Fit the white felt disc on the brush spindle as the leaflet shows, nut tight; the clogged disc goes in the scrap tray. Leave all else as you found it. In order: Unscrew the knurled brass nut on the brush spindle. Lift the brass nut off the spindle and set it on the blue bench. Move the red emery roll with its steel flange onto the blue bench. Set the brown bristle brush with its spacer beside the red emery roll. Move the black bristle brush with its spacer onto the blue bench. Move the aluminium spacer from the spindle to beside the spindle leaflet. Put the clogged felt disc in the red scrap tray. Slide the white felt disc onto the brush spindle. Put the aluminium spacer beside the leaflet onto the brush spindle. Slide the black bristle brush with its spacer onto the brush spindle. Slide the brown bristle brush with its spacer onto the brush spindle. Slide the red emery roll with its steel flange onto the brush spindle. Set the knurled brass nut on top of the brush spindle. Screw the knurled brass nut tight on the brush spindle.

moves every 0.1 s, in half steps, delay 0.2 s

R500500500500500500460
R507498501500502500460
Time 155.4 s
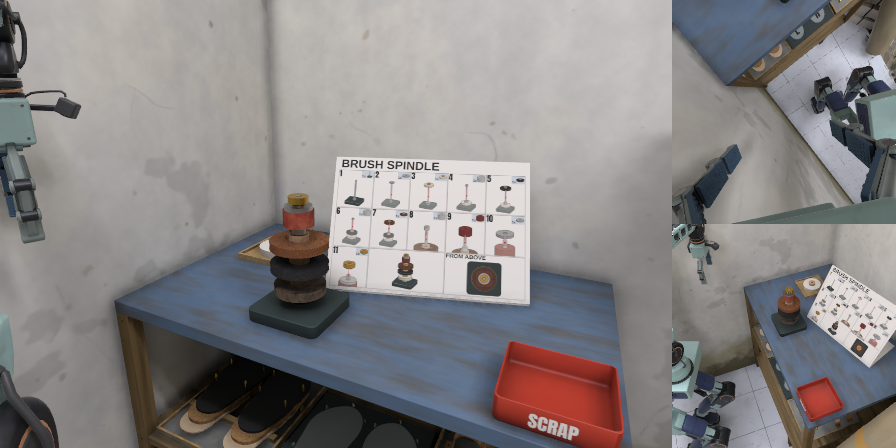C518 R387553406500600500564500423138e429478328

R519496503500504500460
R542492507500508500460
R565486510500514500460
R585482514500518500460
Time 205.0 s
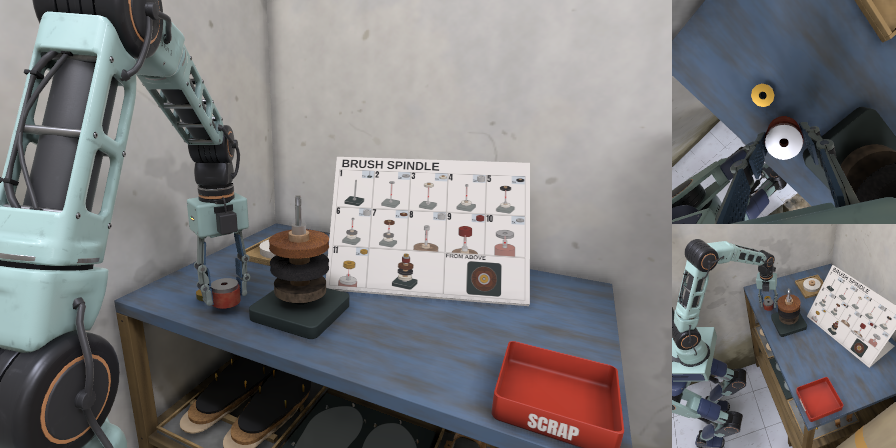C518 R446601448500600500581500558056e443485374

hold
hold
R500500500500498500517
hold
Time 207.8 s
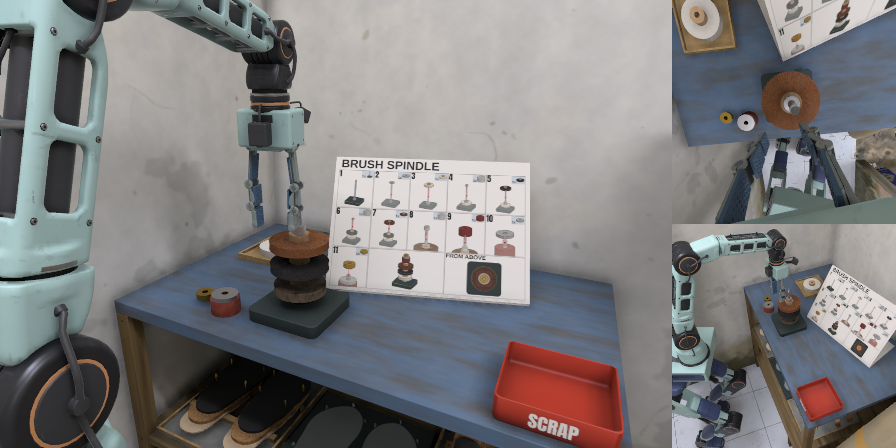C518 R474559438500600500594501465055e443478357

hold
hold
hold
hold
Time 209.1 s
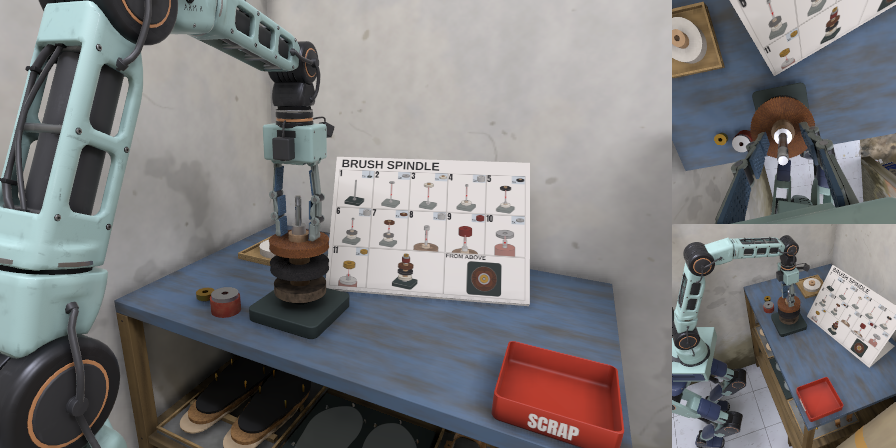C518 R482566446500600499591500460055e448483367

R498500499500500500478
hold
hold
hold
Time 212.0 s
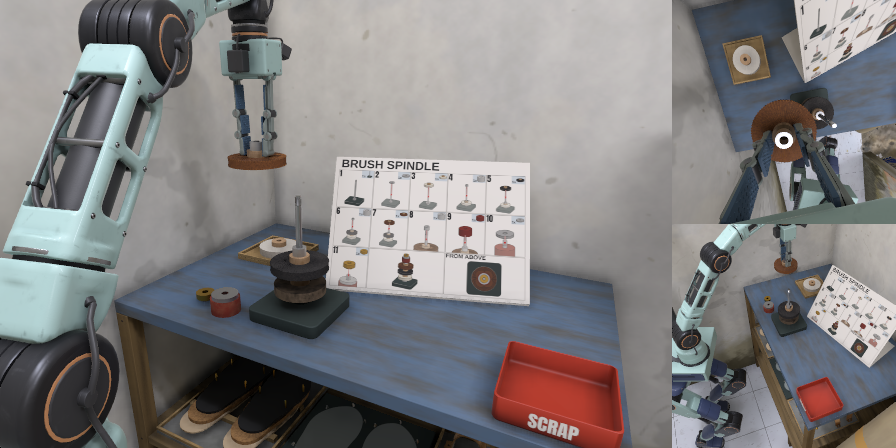C518 R460533468500600499592499460037e445492385

R479566522
R488568511
R495568503
R499566502
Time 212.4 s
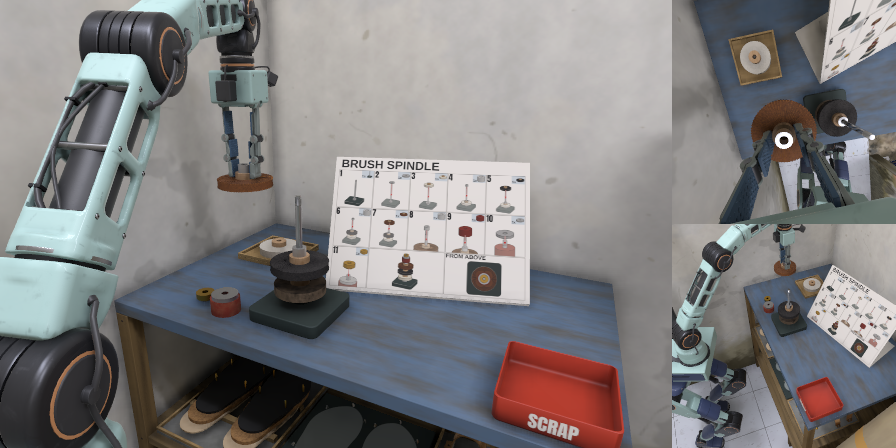C518 R453546474500600500591500460037e443495389

R500564500
R500566500
R500566500e493498499
R500566500
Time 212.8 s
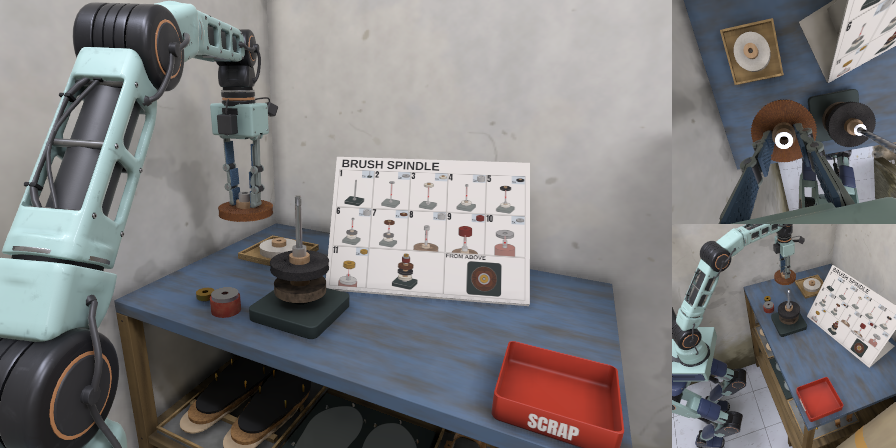C518 R453561474500600500592500460037e443493387

R500566500
R502566501
R500566500
R500564500
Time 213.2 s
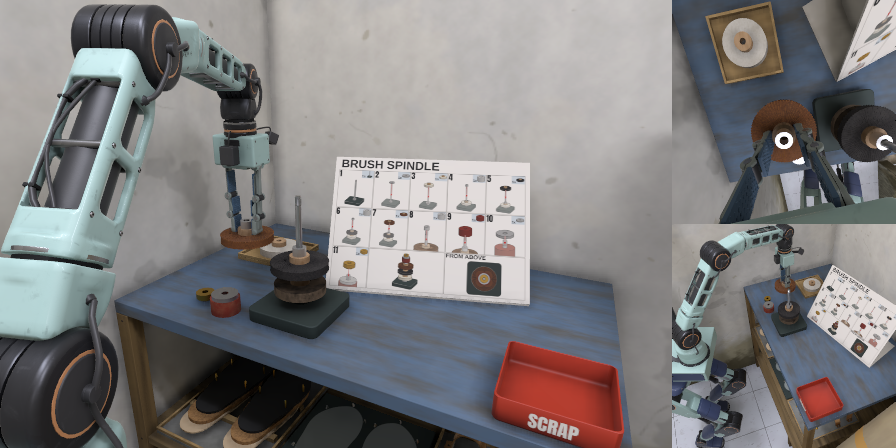C518 R453576475500600500591500460037e442493388

R500564500
R500566500
R500560500
R500550500
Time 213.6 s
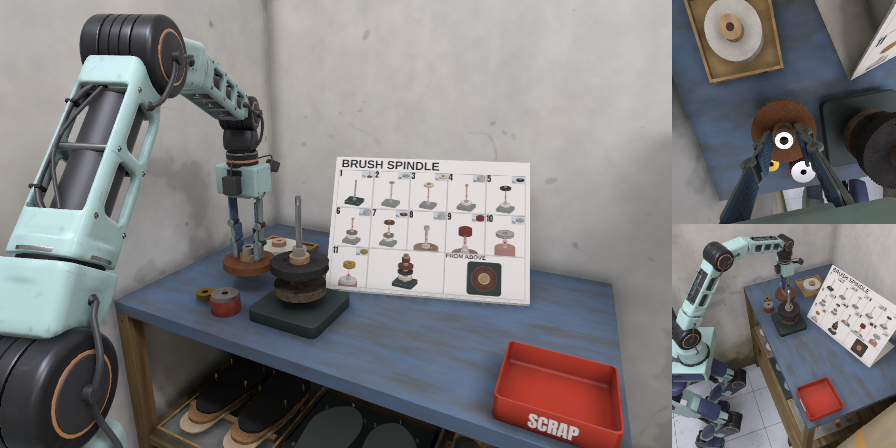C518 R453590474500600500591500460037e442495390

R500538500
R500524500
R500510500
hold
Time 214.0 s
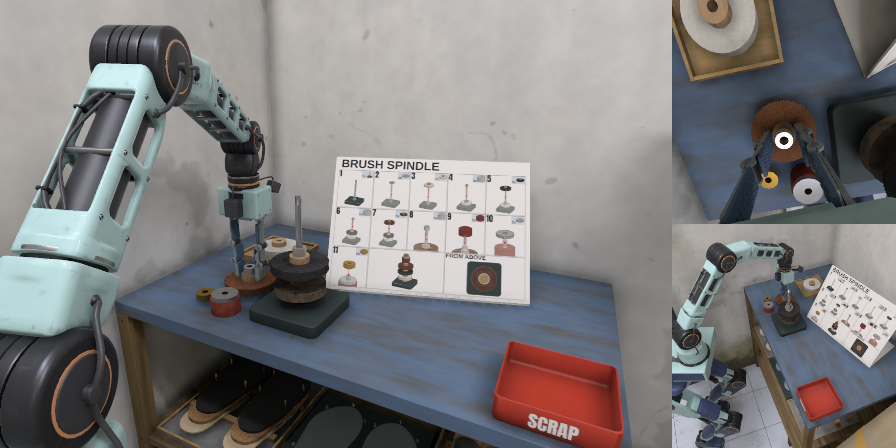C518 R453601475500600500591500460037e443498393

hold
R500500500500500500517
hold
hold
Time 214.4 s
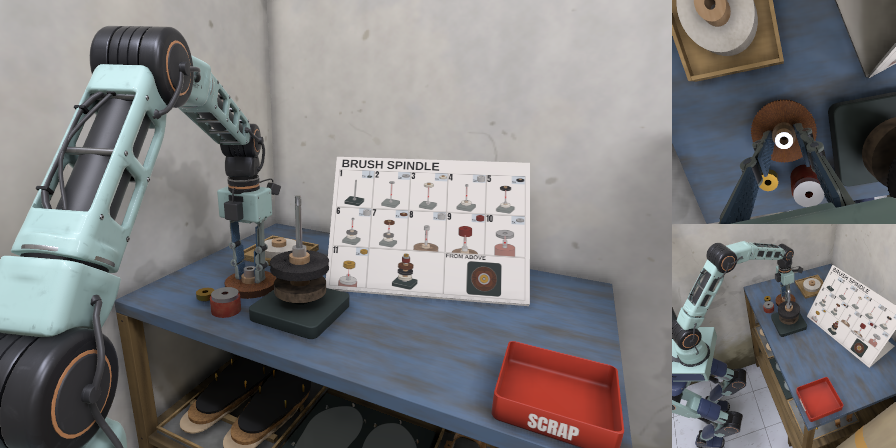C518 R453601475500600500591500460037e443498394

hold
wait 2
R500494500
R500482500
R500462494
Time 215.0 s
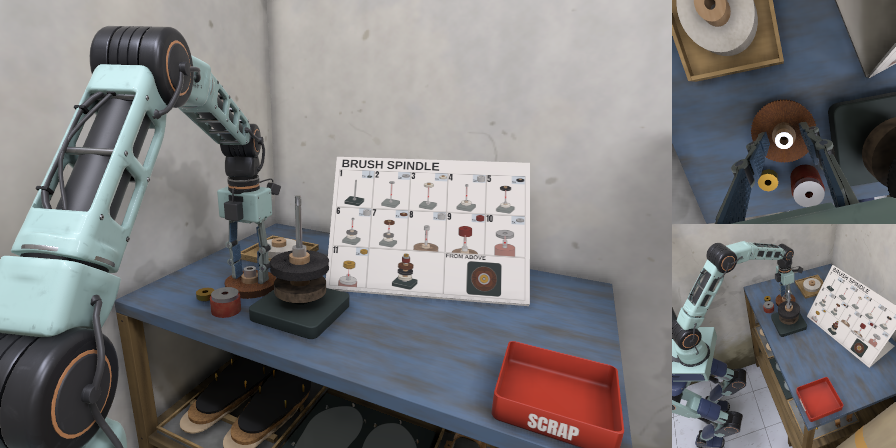C518 R453601475500600500591500460054e443498394

R499442486
R499430467
R498430443
R497434426
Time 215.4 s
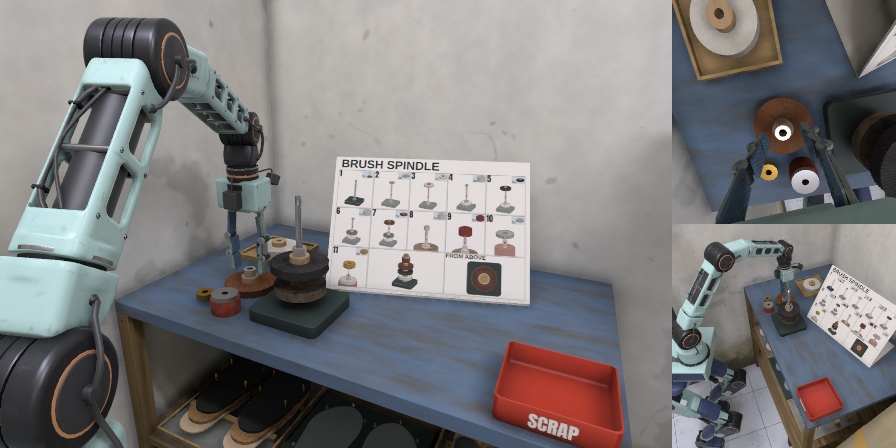C518 R453594473500600500591500460054e442495390

R495434422
R497440426
R499448433
R511464444
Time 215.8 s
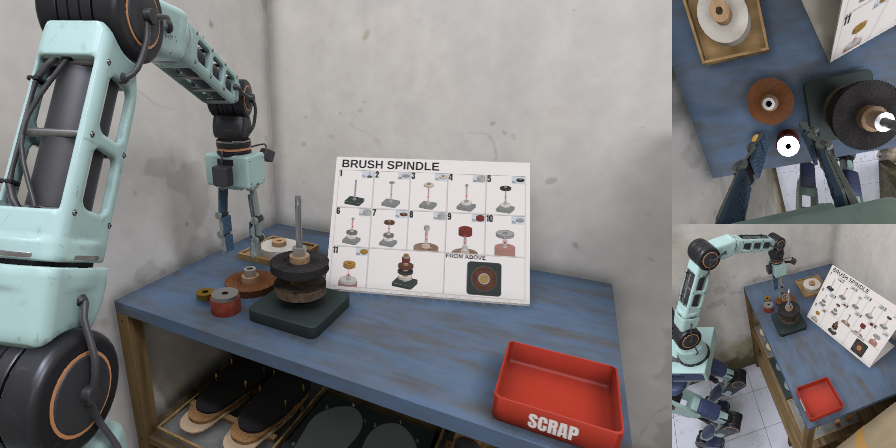C518 R452579459500600501591500460054e440485375

R527482452
R551496459
R572500464
R585500468
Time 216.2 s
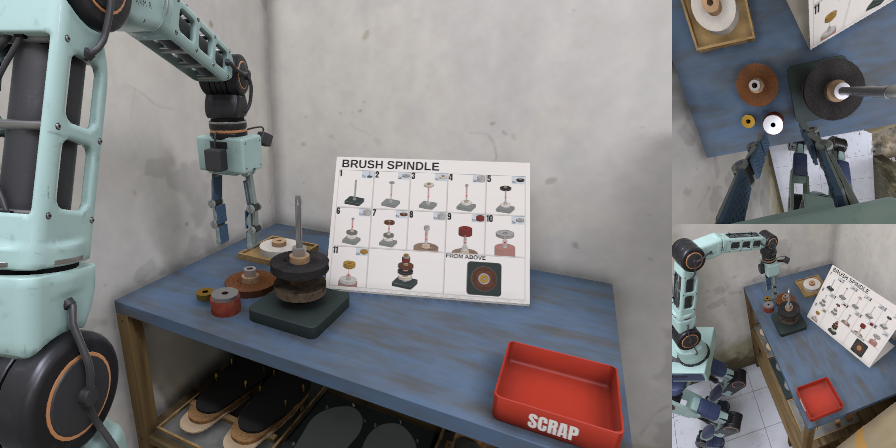C518 R455571446500600501591500460054e439479362

R584502469
R569500475
R546500484
R525500492
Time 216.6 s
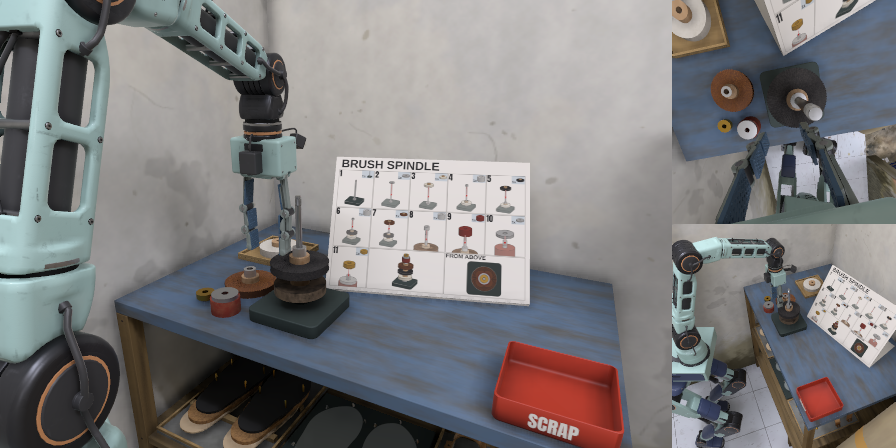C518 R472571439500600500591500460054e442479359

R508500497
hold
R500500500
hold
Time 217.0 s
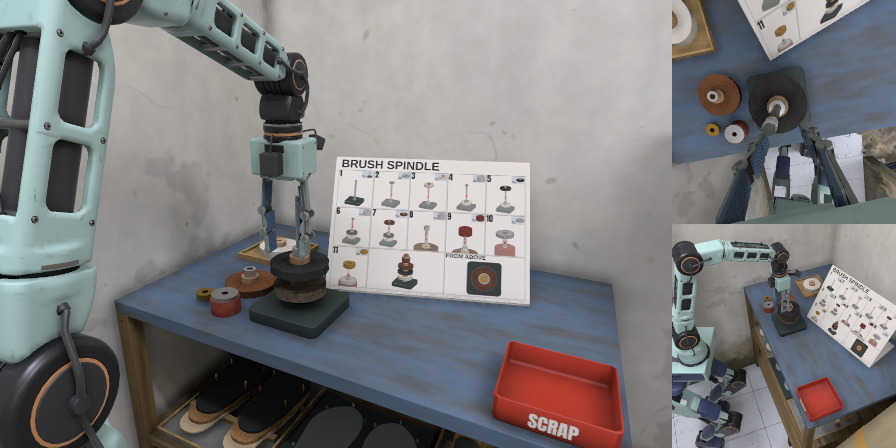C518 R478571437500600500592500460054e444479359

hold
hold
R504508511
R510516522
R516526534
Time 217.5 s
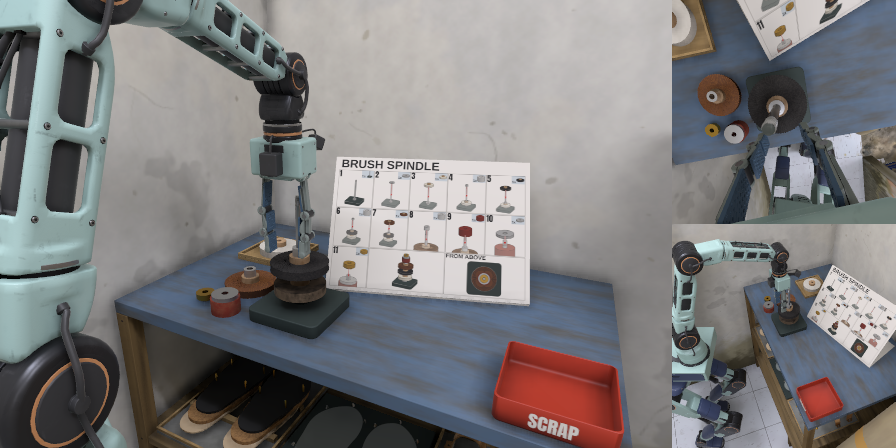C518 R478571437500600500591500460054e444479359

R519528540
R516526537
R511520528
R507510514
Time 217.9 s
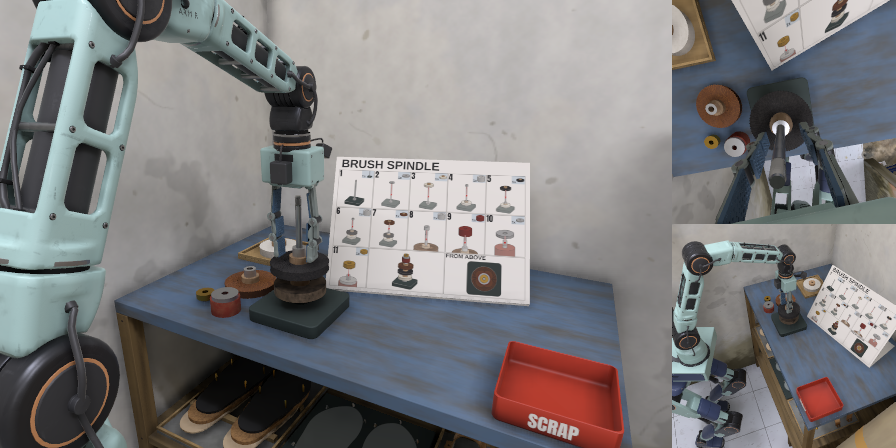C518 R482576444500600500591500460054e447482366

hold
hold
R500500500500500500479
hold
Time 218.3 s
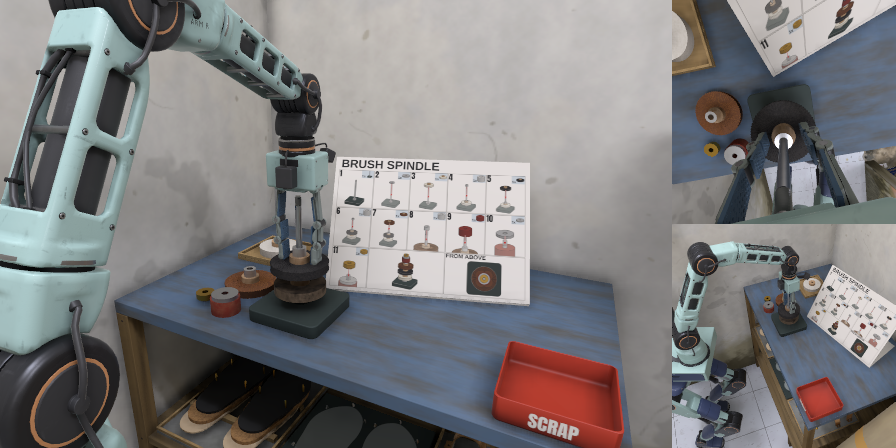C518 R483578447500600500591500460054e448484370

hold
hold
hold
hold
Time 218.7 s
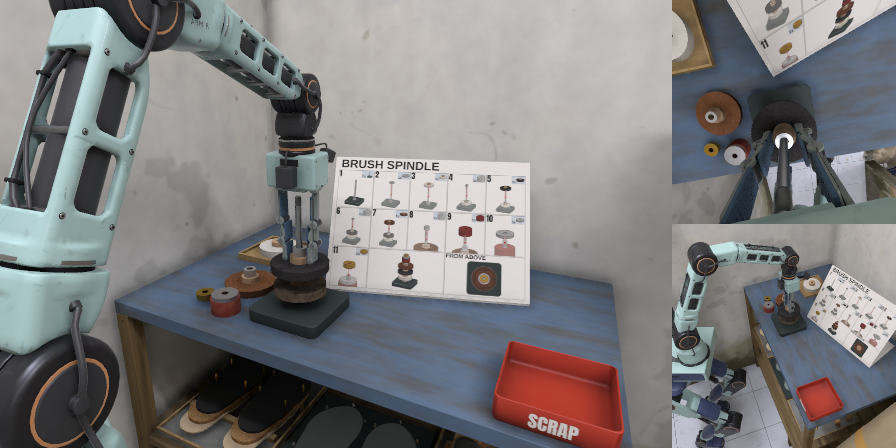C518 R483578447500600500591500460037e448484370

R500500500500500500495
hold
hold
hold
hold
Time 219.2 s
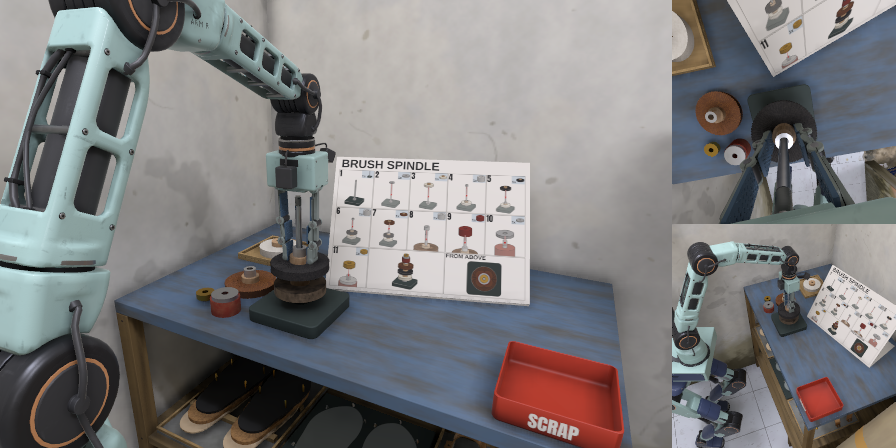C518 R483578447500600500591500460037e448484370

R500486500
R500470500
R500442500
R498420499
R498402499
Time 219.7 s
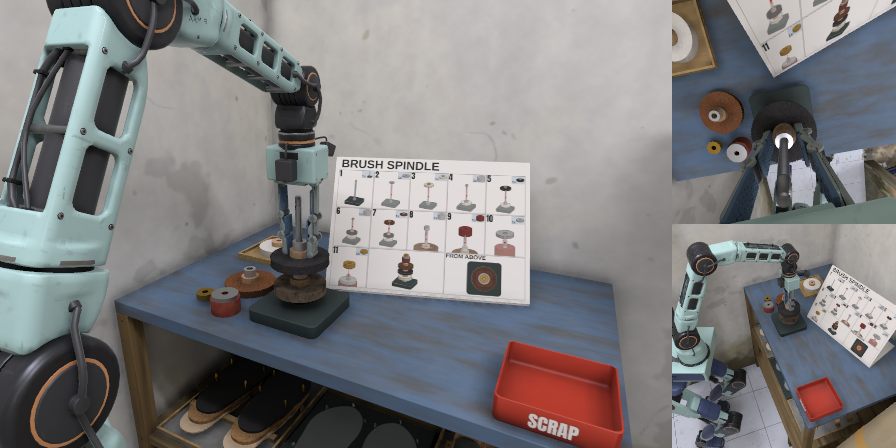C518 R483574447500600500591500460037e448483369

R500396500
R500392500
R498396499
R498406499
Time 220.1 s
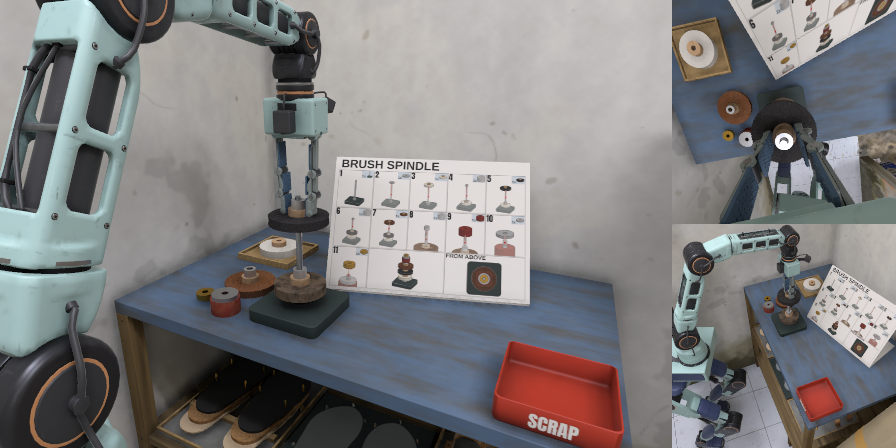C518 R483552447500600500591500460037e447482367

R501420498
R512444495
R528470489
R552488476
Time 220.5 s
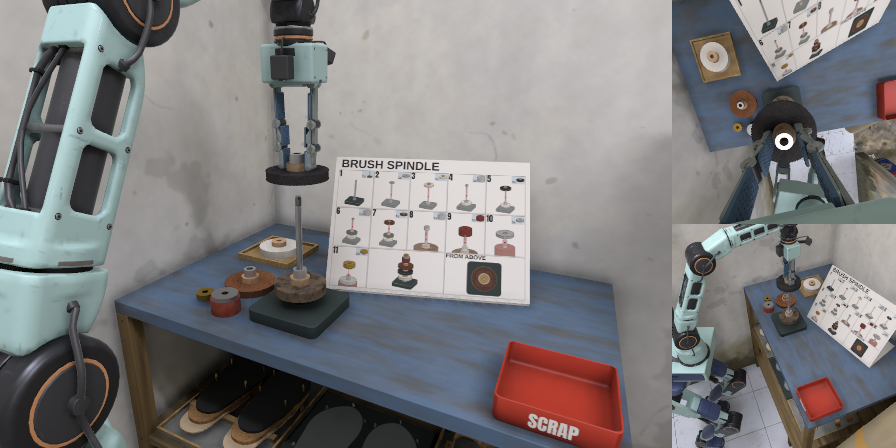C518 R483533447500600500592500460037e448483368

R574496463
R587502456
R590508456
R583522458
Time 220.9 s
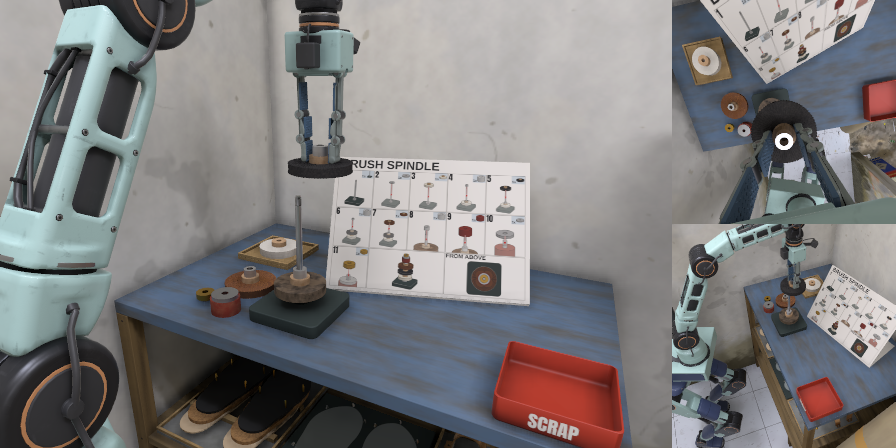C518 R495530441500600500592501460037e452483368

R574536463
R555552473
R538562483
R521566491
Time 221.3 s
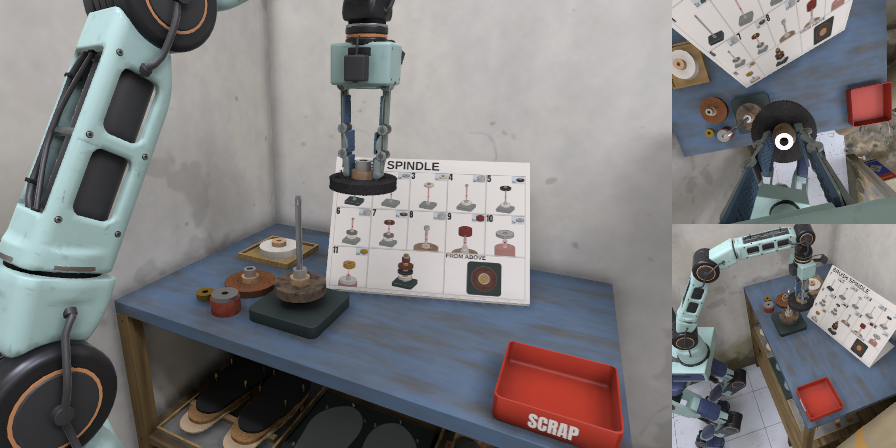C518 R513536432499600500592501460037e457484366

R510564495
R501566498
R500566500
R499566502e495500506
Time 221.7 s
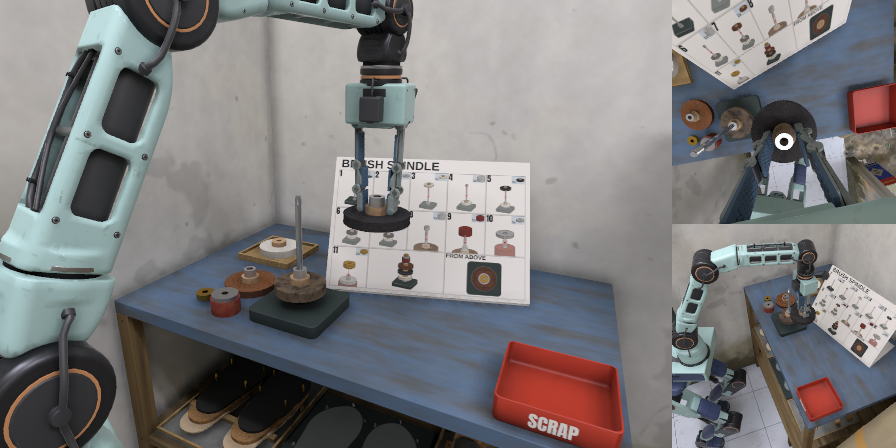C518 R517551430500600500592500460037e458484365

R500564500e495502509
R500564500
R500566500
R500566500
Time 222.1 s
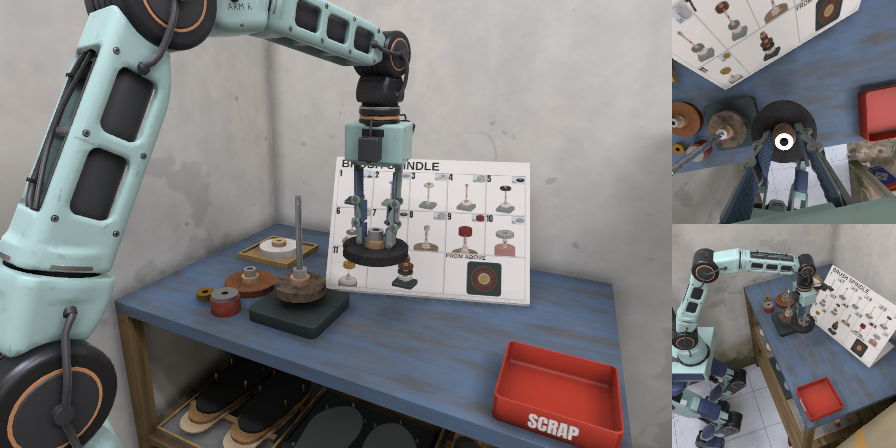C518 R517565430500600500591500460037e457484366

R500566500
R500564500
R500566500
R500564500
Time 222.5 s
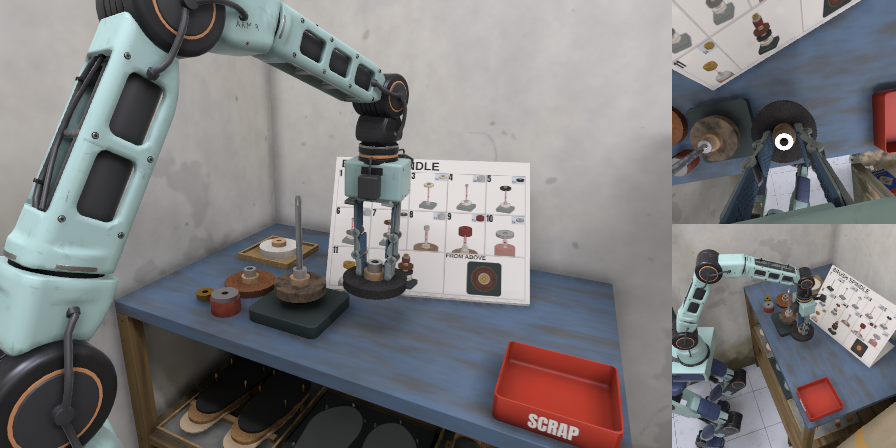C518 R517580430500600500591500460037e459485368

R500564500
R500558500
R500550500
R500534500
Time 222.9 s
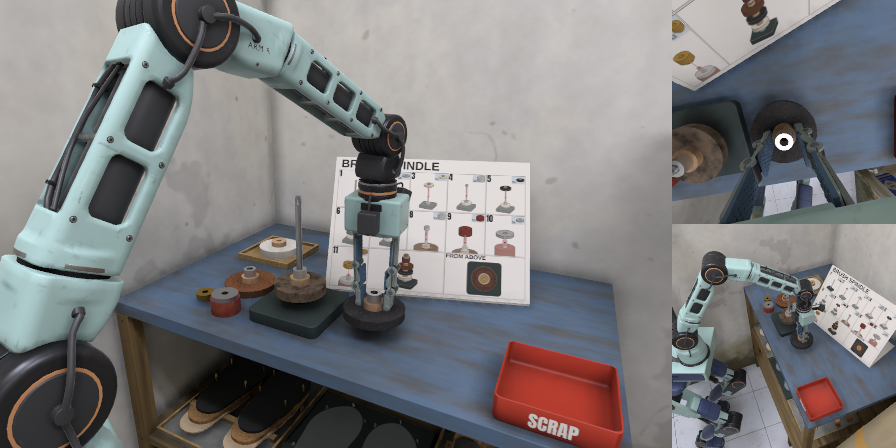C518 R517594430500600500591500460037e461488371

R499522502
R499510502
hold
hold
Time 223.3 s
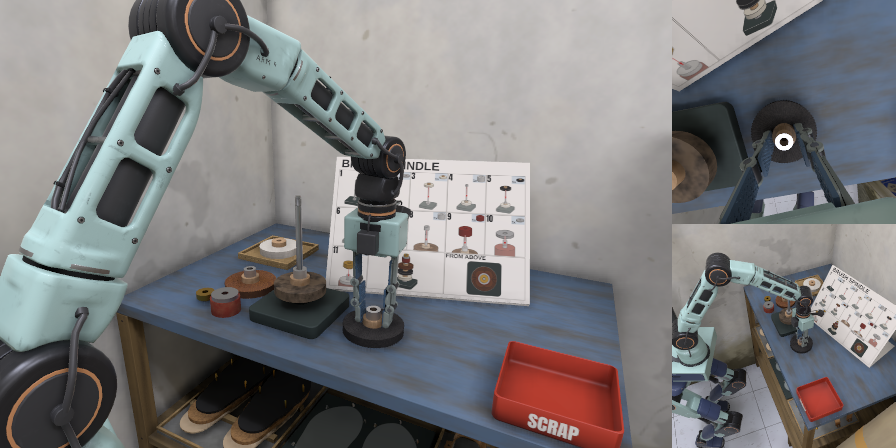C518 R517601430500600500591500459037e463490374

R500500500500500500517
hold
hold
hold
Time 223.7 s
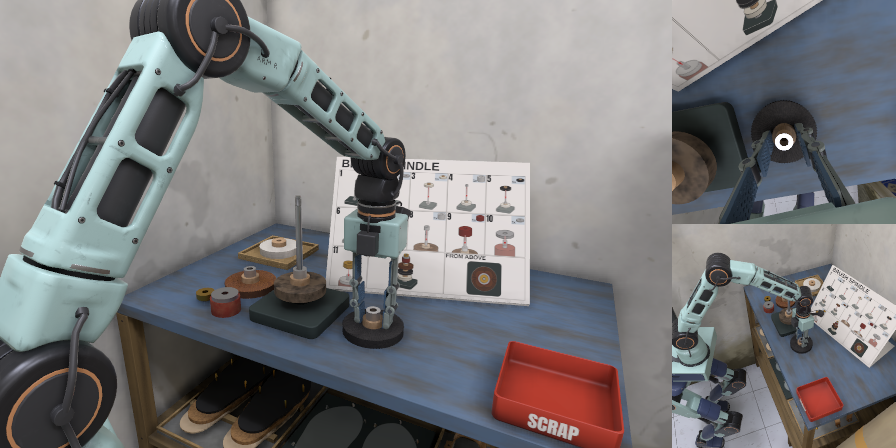C518 R517602430500600500591500460044e463490374

R500494500
R500482500
R497464500502496501500
R493446502504490501500
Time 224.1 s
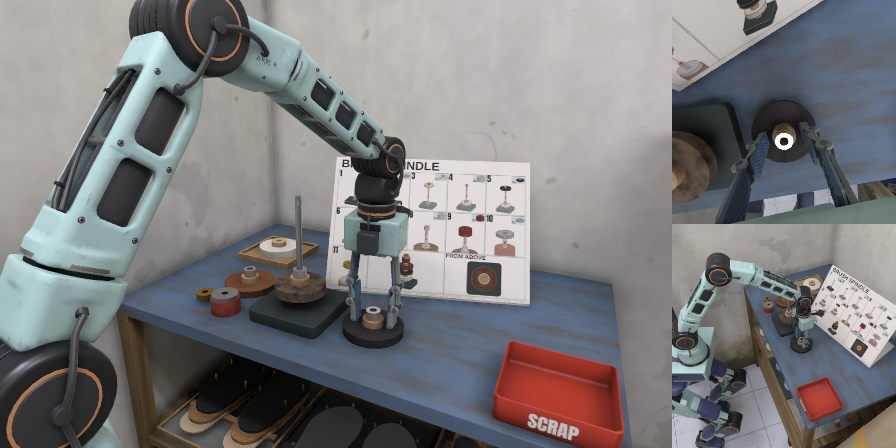C518 R517601430500600500591500460054e463490374

R488440505507484501500
R479446509510476503500
R477456512512470505500
R476460513513466506500
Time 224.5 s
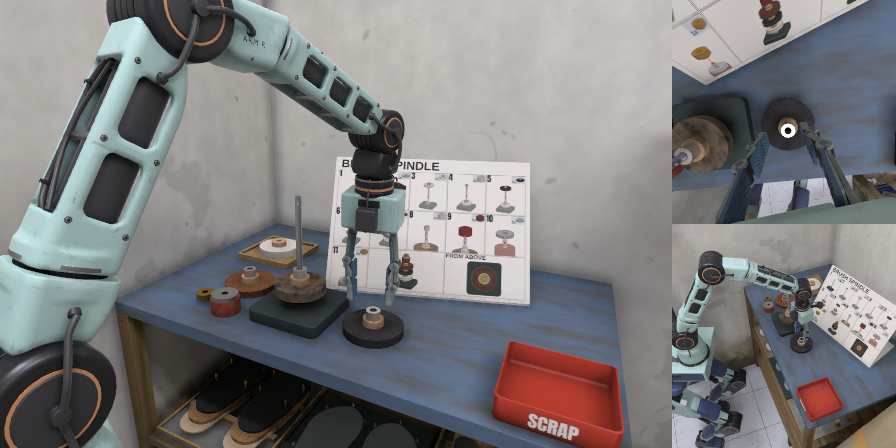C518 R515589431499600504595502468054e461487369

R474462515513468506488
R473460514513468506500
R474460512512466505500
R476460513515466505500
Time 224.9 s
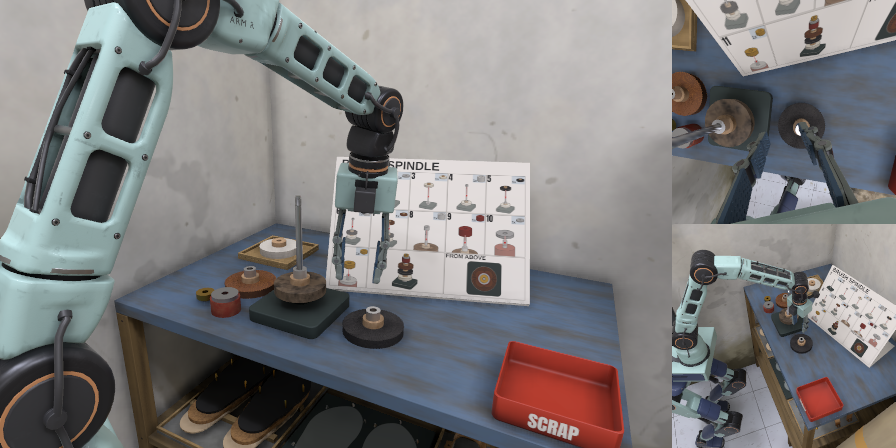C518 R509581434493599513599508492048e459484363

R473462514515468505500
R473460514515468505500
R473460514513466506500
R474462512513466506500
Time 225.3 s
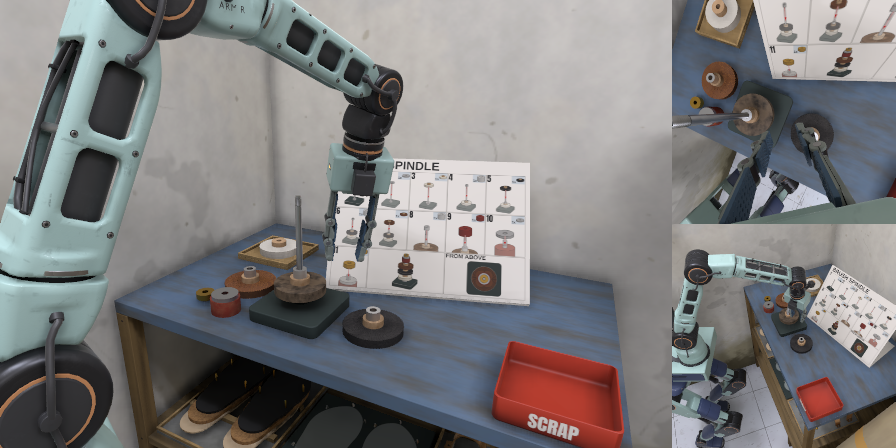C518 R503572437486597521598510519042e457482359

R474462512513468506500
R474460512513468506500
R473460514513466506500
R473462514515466505500
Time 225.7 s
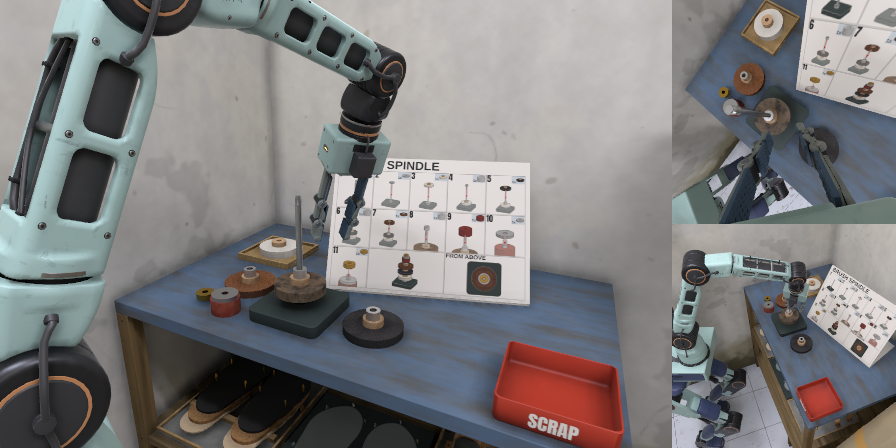C518 R497563440476594526589511543042e457481357

R474462512513468503500
R474460512513468506500
R474462512513468506500
R476462513513468506500
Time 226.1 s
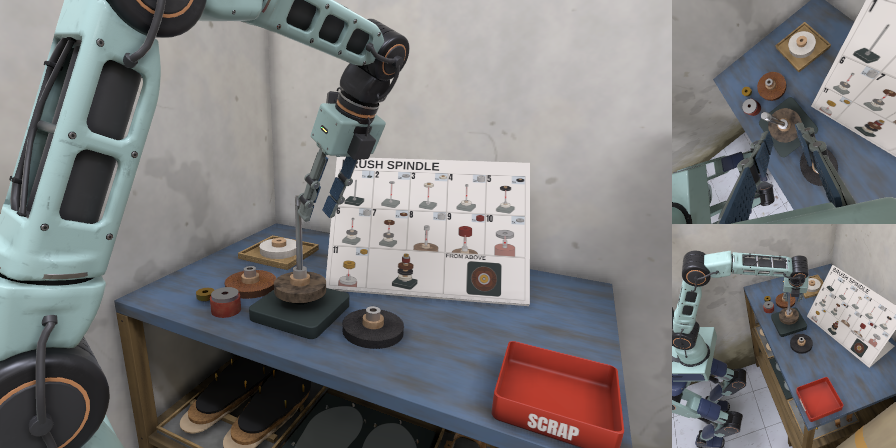C518 R492554442467590528575507565042e458481356

R476462513512468505500
R477466512512470505500
R481474507510476503500
R488482505507484504500
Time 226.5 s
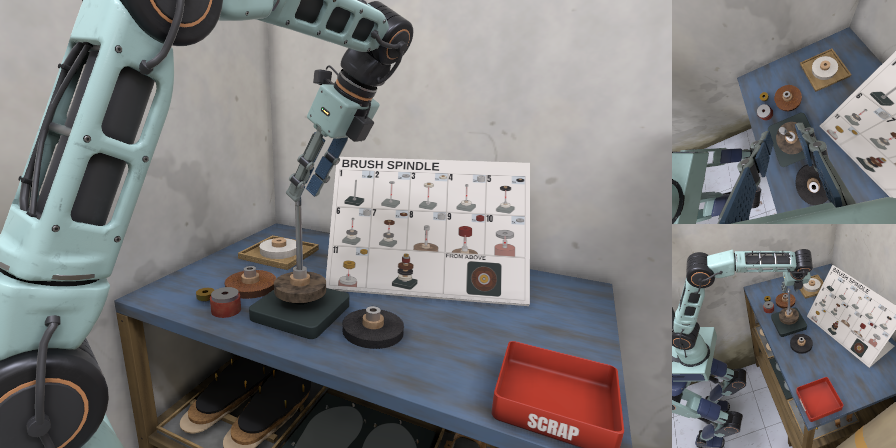C518 R486546445457586527557503582042e461482358

R493490505
R497496503502498501500
hold
hold
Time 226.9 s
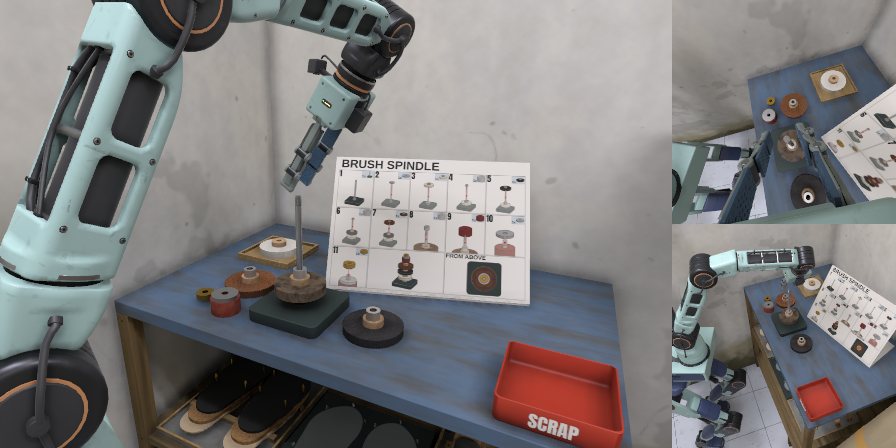C518 R484542446452584526549500587042e462483359

hold
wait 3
R500512500
R500526500
R500540500
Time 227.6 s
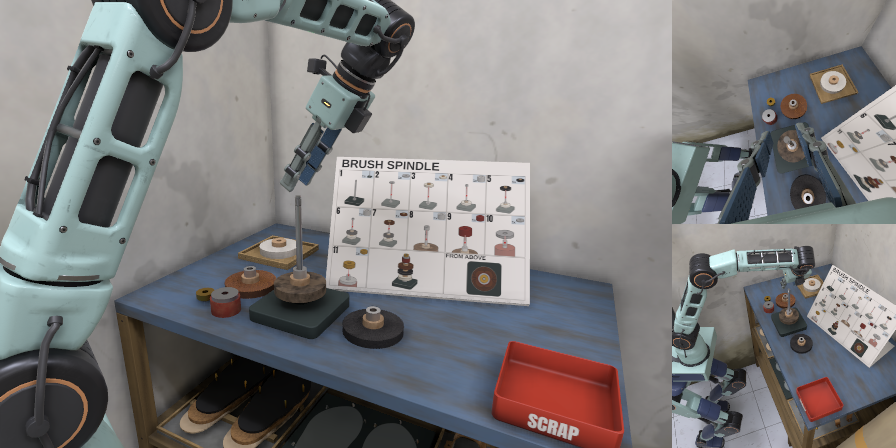C518 R484543447452584526548500587042e462483359

R500550500
R500554500
R500556500
R500556500
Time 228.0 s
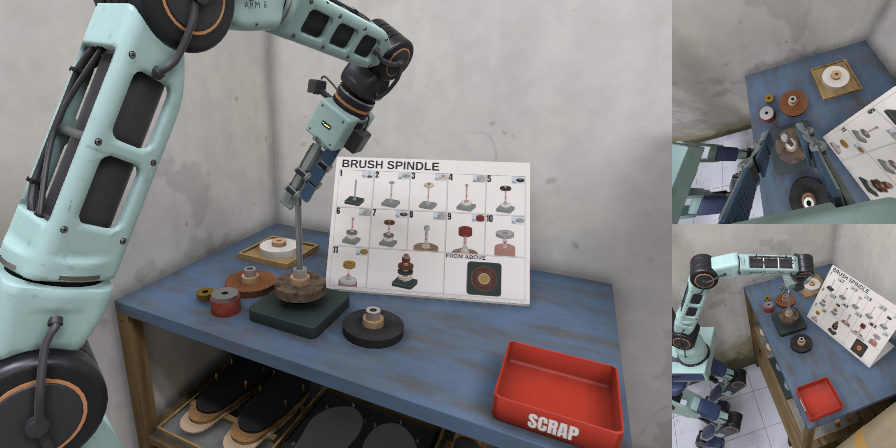C518 R484552446452584526548500588042e463484359

R500556500
R500554500
R500554500
R500556500
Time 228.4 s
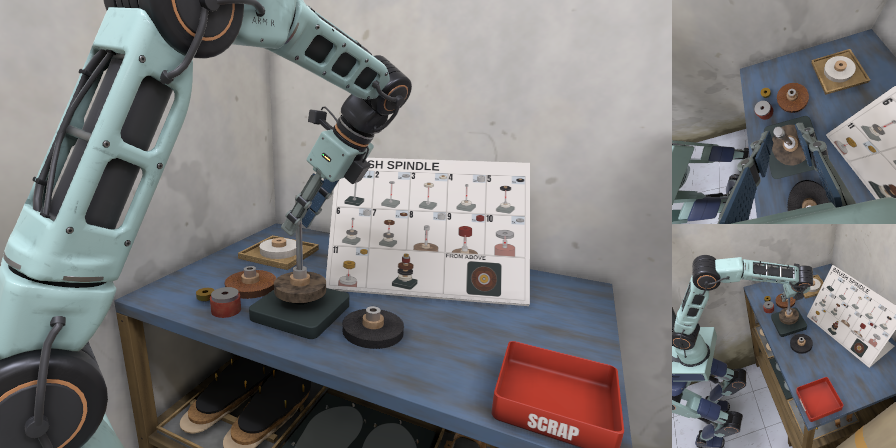C518 R483564447452584526548500587042e465485360

R499556502
R499554502
R500554500
R500544500e507508514
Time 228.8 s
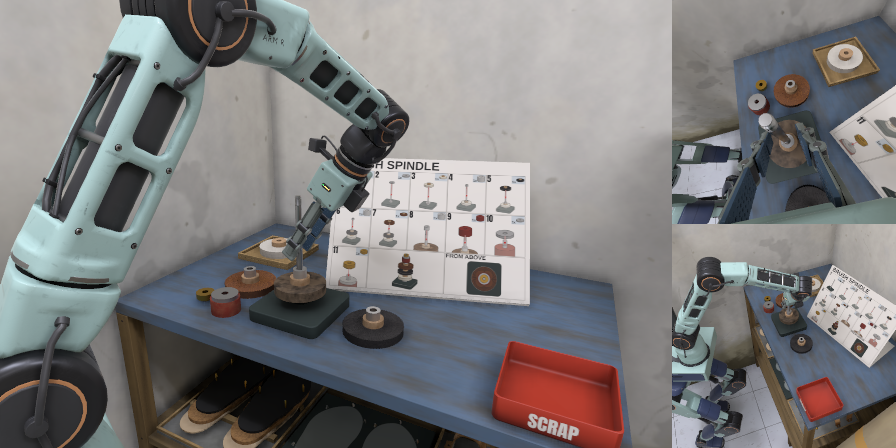C518 R483576447452584526548500587042e467486362

R500530500
R500516500
hold
hold
